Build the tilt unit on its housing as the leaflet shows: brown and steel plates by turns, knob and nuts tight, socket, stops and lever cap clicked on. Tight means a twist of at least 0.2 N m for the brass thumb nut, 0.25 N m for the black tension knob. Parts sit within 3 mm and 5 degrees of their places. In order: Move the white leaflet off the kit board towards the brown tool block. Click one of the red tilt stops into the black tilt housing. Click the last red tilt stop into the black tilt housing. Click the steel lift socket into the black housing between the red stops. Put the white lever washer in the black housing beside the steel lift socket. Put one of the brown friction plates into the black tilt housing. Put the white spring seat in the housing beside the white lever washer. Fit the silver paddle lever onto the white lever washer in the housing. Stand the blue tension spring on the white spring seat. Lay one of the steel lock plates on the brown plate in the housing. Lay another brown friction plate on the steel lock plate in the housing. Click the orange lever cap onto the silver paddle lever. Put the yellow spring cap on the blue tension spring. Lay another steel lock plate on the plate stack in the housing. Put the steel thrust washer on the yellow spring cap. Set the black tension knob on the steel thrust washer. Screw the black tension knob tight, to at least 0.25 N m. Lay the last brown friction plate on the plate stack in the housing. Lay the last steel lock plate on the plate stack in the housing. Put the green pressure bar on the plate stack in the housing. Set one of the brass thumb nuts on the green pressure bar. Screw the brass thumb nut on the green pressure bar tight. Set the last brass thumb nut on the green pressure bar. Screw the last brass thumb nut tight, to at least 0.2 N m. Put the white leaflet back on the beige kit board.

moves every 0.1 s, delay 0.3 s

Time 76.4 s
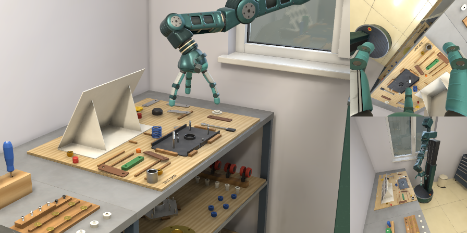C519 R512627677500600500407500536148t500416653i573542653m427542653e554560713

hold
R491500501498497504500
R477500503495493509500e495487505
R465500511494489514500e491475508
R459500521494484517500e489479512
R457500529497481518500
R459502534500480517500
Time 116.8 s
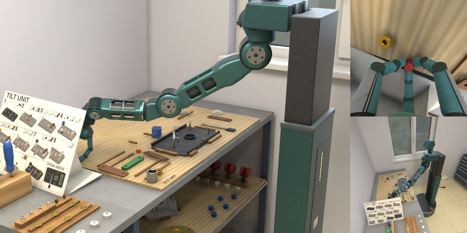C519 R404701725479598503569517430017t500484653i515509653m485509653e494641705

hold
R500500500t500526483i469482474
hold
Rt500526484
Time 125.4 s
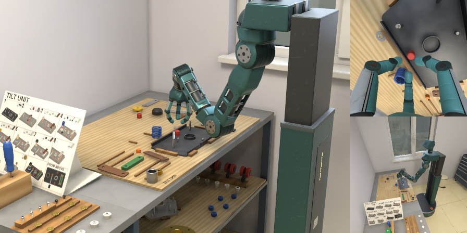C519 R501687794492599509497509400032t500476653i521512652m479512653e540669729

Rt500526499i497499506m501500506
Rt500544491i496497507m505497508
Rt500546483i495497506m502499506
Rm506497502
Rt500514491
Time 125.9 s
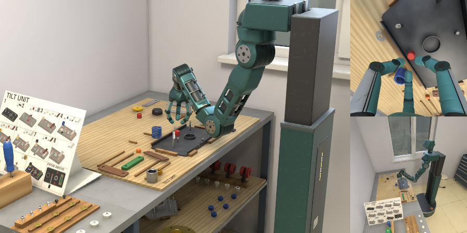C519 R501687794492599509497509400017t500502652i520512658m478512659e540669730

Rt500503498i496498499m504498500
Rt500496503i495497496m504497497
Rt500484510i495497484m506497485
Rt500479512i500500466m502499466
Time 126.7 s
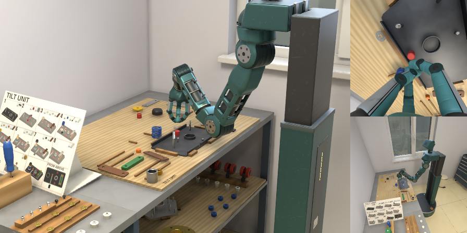C519 R501687794492599509497509400016t500523642i511507638m489506639e540669730

Rt500495501i502501496m498501498
Rt500502497
Rt500491502i500500498
Rt500487503
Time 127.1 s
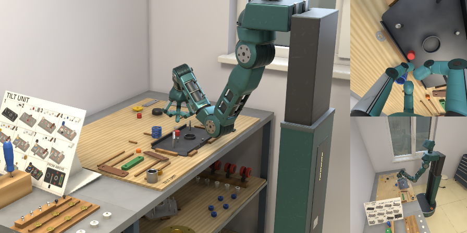C519 R501687794492599509497509400011t500503652i517510615m484509615e540669730

Rt500487503
Rt500487502
Rt500474507
Rt500465508
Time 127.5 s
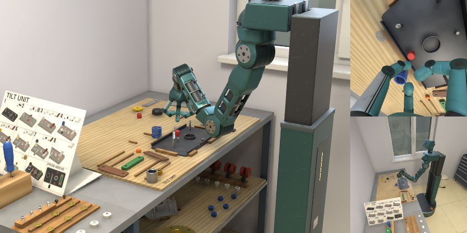C519 R501687794492599509497509400015t500492653i517510613m483510613e540669730

Rt500467504
Rt500474499
Rt500478497
Rt500479495
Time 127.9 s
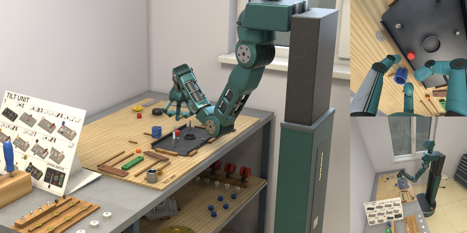C519 R501687794492599509497509400040t500454662i517510613m483510613e540669730

Rt500480494
Rt500483494
hold
hold
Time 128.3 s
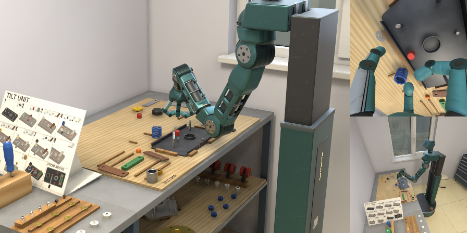C519 R501687794492599509497509400057t500429657i517510613m483510613e540669730

hold
hold
hold
hold
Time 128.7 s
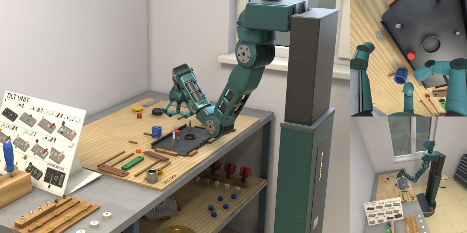C519 R501687794492599509497509400066t500416652i517510613m483510613e540669730

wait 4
R495490506500498500500
R488481514501496500500
R479478525502494500500
R472482532503492500500
R468485536503490500500
R467488536503490500500
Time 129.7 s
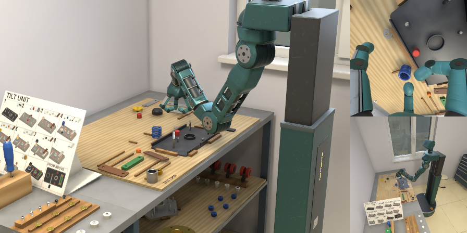C519 R496681800491599510502510401066t500416652i517510613m483510613e535665735

R467489536504490500500
R466490536504490501500
R467491535504490501500
R468492533504490501500
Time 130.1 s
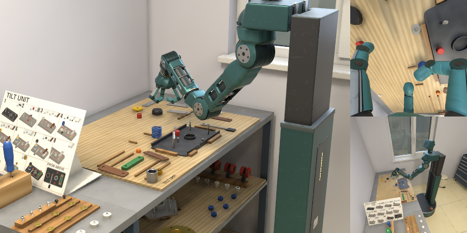C519 R483675815490599513517514402066t500416652i517510613m483510613e527654746

R470492529504491500500
R473492526503493500500
R476492523503493501500
R479491521503494501500
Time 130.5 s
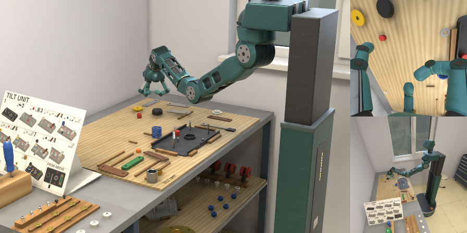C519 R469672829489598515530518406066t500416652i517510613m483510613e520640755

R483488517503495500500
R486486513502496500500
R491490507
hold
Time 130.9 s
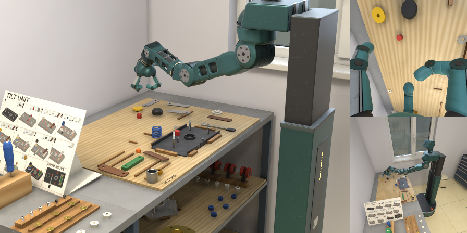C519 R461668838488598517538521410066t500416652i517510613m483510613e515625761

hold
hold
R500502500
R500506500e501508500
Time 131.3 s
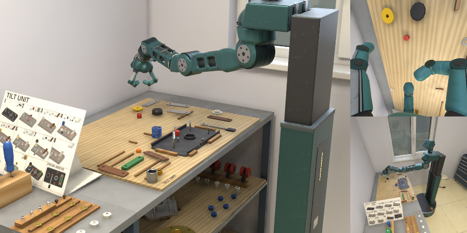C519 R458665839487598518540521411066t500416652i517510613m483510613e514619762

R500513500e501516500
R500520500e501522500
R500524500e501524500
R500529500e501525499
